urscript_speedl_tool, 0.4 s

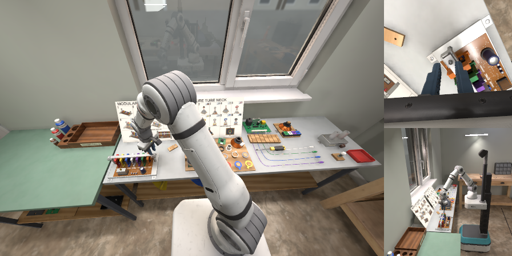R -238 648 430, 0 100 0, -43 0 -90, 22. Base. Camera 771, 0 72 69, 100 0 0

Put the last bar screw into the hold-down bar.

speedl(in_tool([0.048, -0.132, 0.006, 0.00, -0.01, -1.69]), a=5)
rq_move(204)
set_base([0.000, 0.000, 0.000])
